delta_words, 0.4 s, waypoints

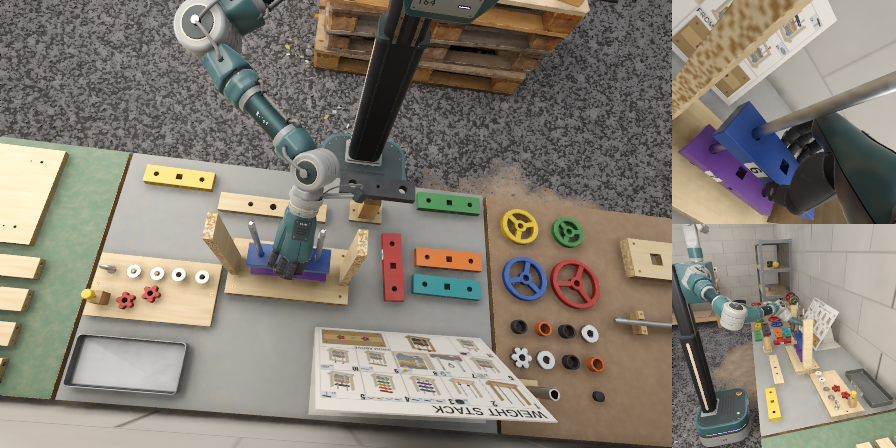R -19 774 204, -28 96 -6, -3 -7 -100, 42, tips 15 20 124, 21 77 126, 4 77 126, -13 73 121, -28 72 109. Base. Camera 933, 10 93 34, 99 -10 0

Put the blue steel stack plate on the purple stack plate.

R down 53 away 1 tipaway 0 close 15t501542484i499474493m500484495r501496499l500500500 B500500500
